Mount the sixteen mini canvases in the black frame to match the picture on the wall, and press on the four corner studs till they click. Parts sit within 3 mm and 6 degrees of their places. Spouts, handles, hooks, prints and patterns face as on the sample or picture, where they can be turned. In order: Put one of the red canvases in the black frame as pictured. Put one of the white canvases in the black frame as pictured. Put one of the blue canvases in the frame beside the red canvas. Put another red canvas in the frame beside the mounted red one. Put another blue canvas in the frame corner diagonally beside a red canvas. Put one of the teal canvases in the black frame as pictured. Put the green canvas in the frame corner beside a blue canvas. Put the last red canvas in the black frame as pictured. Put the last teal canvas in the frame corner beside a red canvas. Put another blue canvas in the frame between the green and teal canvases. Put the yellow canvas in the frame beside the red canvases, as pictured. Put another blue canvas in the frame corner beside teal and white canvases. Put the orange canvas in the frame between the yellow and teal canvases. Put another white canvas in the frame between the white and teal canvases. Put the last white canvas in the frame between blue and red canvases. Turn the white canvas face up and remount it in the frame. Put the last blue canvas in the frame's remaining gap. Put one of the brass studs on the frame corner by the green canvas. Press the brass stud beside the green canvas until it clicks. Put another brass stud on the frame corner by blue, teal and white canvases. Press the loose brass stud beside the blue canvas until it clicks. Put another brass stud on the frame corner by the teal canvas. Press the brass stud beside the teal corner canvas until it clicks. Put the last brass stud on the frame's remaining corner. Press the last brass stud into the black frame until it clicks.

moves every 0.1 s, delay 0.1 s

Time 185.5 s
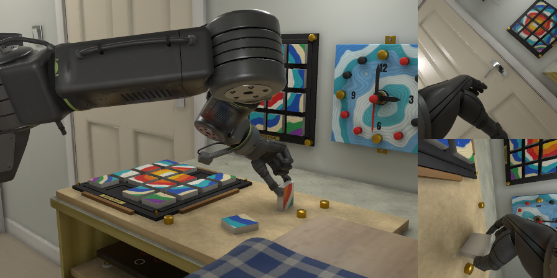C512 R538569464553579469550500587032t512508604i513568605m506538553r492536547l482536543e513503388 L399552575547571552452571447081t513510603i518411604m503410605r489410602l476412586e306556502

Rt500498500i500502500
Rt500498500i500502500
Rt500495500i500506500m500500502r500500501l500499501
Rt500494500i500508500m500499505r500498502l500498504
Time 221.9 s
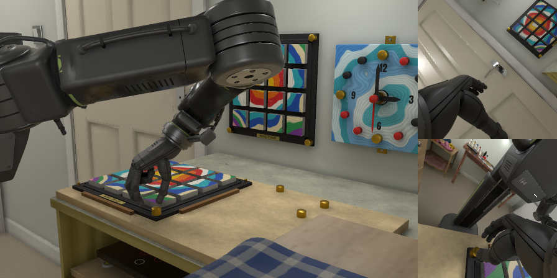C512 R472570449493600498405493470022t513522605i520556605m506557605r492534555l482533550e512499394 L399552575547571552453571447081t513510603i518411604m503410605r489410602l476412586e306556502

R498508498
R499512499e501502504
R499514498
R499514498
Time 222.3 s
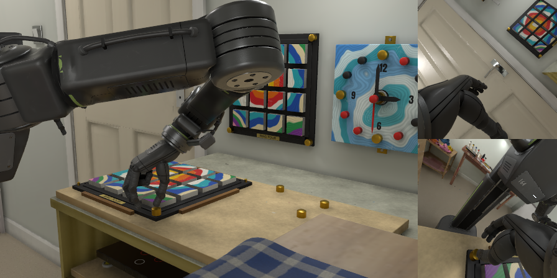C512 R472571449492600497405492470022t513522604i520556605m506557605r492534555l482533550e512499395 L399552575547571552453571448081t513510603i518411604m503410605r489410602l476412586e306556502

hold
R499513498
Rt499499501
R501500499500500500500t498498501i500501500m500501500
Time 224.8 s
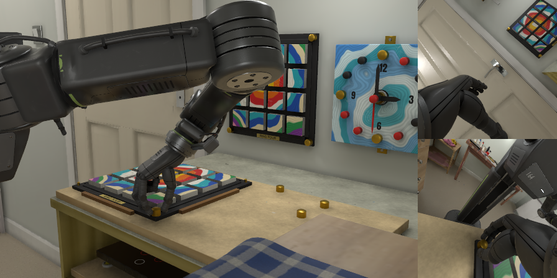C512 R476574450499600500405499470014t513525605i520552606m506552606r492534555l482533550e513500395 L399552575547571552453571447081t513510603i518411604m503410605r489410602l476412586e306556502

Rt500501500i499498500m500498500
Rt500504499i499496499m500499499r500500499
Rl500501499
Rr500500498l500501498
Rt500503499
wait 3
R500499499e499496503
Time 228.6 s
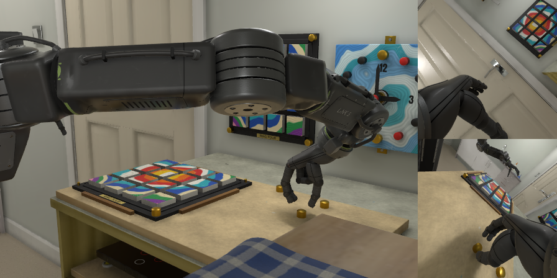C512 R545571451499600501426499567028t513519604i520560605m506560605r492534555l482532550e513508389 L399552575547571552452571448081t513510603i518411604m503410605r489410602l476412586e306556502

hold
R500506499
R500513499t500502500i500498500m500497500
R500515499t500504500i500496500m500495500
R499513500500500499500t500504500i500496500m500495500
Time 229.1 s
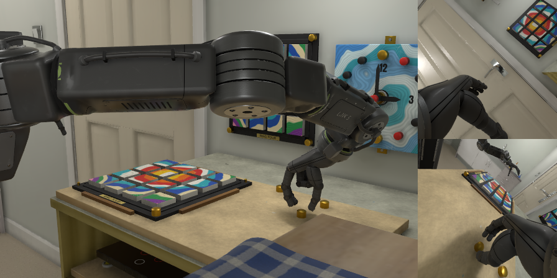C512 R545574451499600501426499567025t513521604i520558605m506558605r492534555l482532550e513509389 L399552575547571552452571447081t513510603i518411604m503410605r489410602l476412586e306556502

R499508500t500504500i500496500m500495500
R499505500t500504500i500496500m500495500
R499502499i500495500m500495500
R499501499t500503500i500495500m500495500
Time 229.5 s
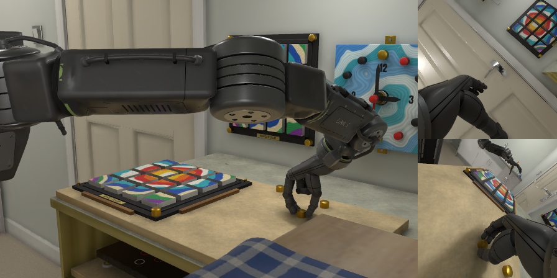C512 R545576451500600501426500567015t513525604i520553605m506552605r492534555l482532550e513510390 L399552575547571552452571448081t513510603i518411604m503410605r489410602l476412586e306556502

Rt500499500i500495500m500499500
Rt500502499i499499499m500499499
Rt501507498i499499499m499497498r500500499l500500499
Rt501512497i499498499m499495498r500500497l500500498
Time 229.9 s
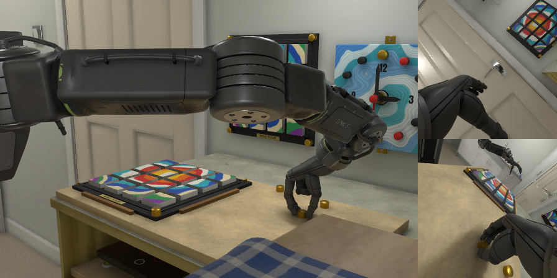C512 R545577451500600501426500567014t513524604i520550605m506550605r492534555l482532550e513510390 L399552575547571552452571448081t513510603i518411604m503410605r489410602l476412586e306556502

R499498500t501509498m500496499
R499490500t500507498i499496499l501500498
R499480501m500496498r500500498l501500498
R496470507500501500500r500500498
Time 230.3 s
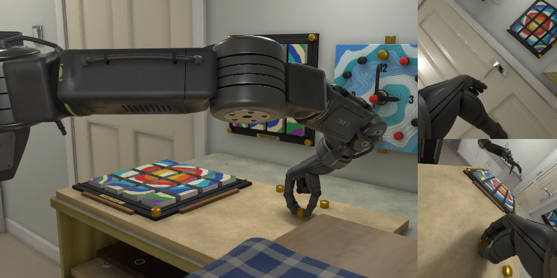C512 R545574452500600501426500567012t513526604i520551605m506550605r492534552l483533547e513509389 L400552575547571552452571448081t513510603i518411604m503410605r489410602l476412586e306556502

R492465514500502500500t500508498r500500498l500500498
R486468527500504500500r500500498l500500498e500484508
R481474538500506500500r500500498e500484514
R476484548500508500500i500495499r500501498l500501498
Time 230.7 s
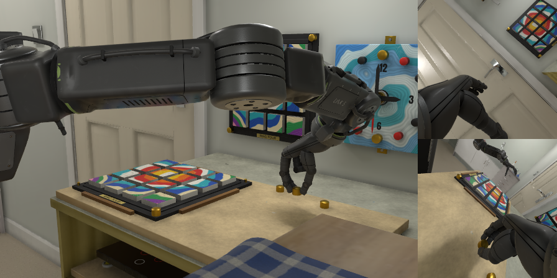C512 R542565459500600500429500570012t513526604i519551605m505550605r492533549l483533545e513505390 L399552575547571552452571448081t513510603i518411604m503410605r489410602l476412586e306556502

R474491554500509500500t500509498
R472496557501509500500t500510497i499495498m500496498
R471498558501509500500t501511497m500495498r499501499l500501499
R471499558501509500500
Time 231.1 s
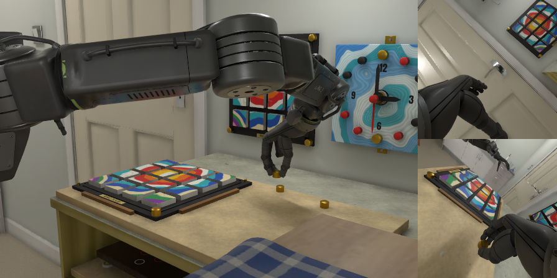C512 R534563476500600500436500577011t512526604i520551605m505550605r492535548l482534544e513503399 L399552575547571552452571447081t513510603i518411604m503410605r489410602l476412586e306556502

R472500557501509500500e498503536
R474505553501508500500r500501499l500501499e497509534
R477511546501508500500
R482518536501506500500
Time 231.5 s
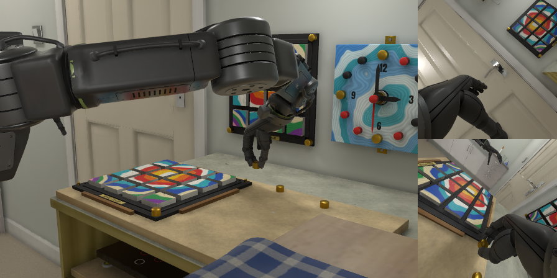C512 R525564493500600500443500582011t512526604i519551605m506550605r492536547l482535543e512504409 L399552575547571552453571447081t513510603i518411604m503410605r489410602l476412586e306556502

R487521525501504500500
R492518514
hold
hold
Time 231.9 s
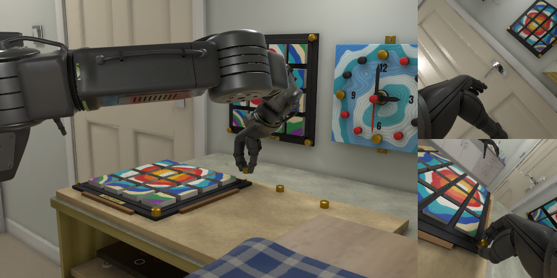C512 R522570500500600500446500584011t512526604i519551605m506550605r492536547l482535542e511508414 L399552575547571552452571447081t513510603i518411604m503410605r489410602l476412586e306556502

hold
hold
R500504500
R500508500
R500509500
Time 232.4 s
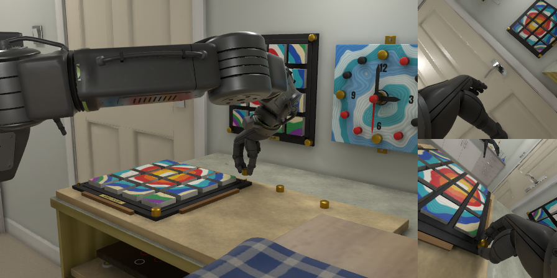C512 R522570500500600501446500584011t512526604i519551605m506550605r492536547l482535542e511508415 L399552575547571552453571447081t513510603i518411604m503410605r489410602l476412586e306556502

R500508499
R500507499
R500505499t501508498i500496499m499496499
R499504499t500503500i500499500m500499500
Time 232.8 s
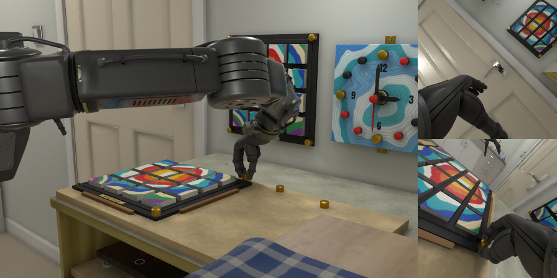C512 R522573500500600501446500584011t512526604i520551605m506550605r492536547l482535542e511510415 L399552575547571552453571447081t513510603i518411604m503410605r489410602l476412586e306556502

Rt500499500i500501500m500501500
Rt500499500i500502500
Rt500499499i500503500m500502499
Rt500498500i500504501m500503500
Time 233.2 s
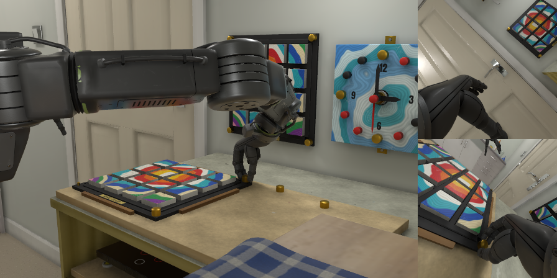C512 R522574500500600501446499584014t512524605i520551605m505551605r492536547l482535542e511510415 L399552575547571552453571448081t513510603i518411604m503410605r489410602l476412586e306556502

Rt500498500i500505501m500503500
Ri500506501
hold
Ri500506501
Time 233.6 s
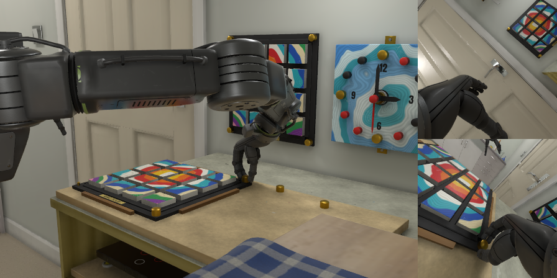C512 R522574500500600501446499584019t512522604i519553605m505554605r492536547l482535542e511510415 L399552575547571552453571448081t513510603i518411604m503410605r489410602l476412586e306556502

hold
hold
R500493499i501505501
R499486500
R496484506504501503500i500502500m500501500r500500501l500500501
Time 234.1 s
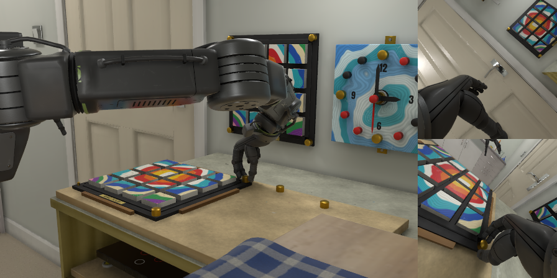C512 R522573500500600501446500584022t512522604i520559606m505554605r492536547l482535542e511510415 L399552575547571552452571447081t513510603i518411604m503410605r489410602l476412586e306556502

R492487511507501505500i500498500m500502500r500500503l500499503
R492495510507500505500m500502500r500497504l501497503
R495501506m500502500r500498505l500499503
R497506502r500499502l501498503e500504503
